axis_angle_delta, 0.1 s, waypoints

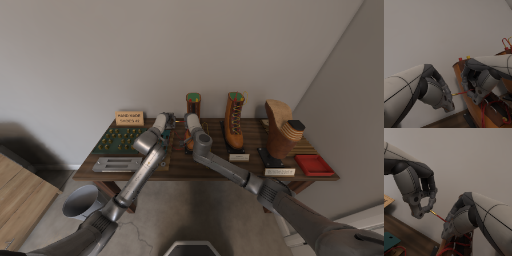R 723 39 142, 72 31 -63, 64 7 77, 0, tips 18 43 123, 19 58 125, 7 48 71, -11 45 63. L 707 98 154, 65 -46 -60, -68 0 -73, 0, tips 18 -44 122, 19 -57 124, 7 -49 68, -11 -47 60. Base. Head 0 42. Camera 139 0 617, 74 0 -67, 0 -100 0

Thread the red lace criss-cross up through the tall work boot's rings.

right position: 0.0 -0.1 -0.1; rotation: 0.88 0.44 0.17 0.4; thumb: 0.1 0.9 -0.4; index: 0.2 -0.9 -0.4; middle: 0.0 0.0 -0.2; ring: 0.0 0.0 -0.1
left position: 0.0 0.1 0.0; rotation: -0.75 -0.24 -0.62 0.6; gripper: 0.0; thumb: 0.0 -1.1 -0.5; index: 0.2 1.0 -0.5; middle: 0.0 0.0 0.0; ring: 0.0 0.0 0.0
base: 0.0 0.0 0.0
head: -0.8 -0.1
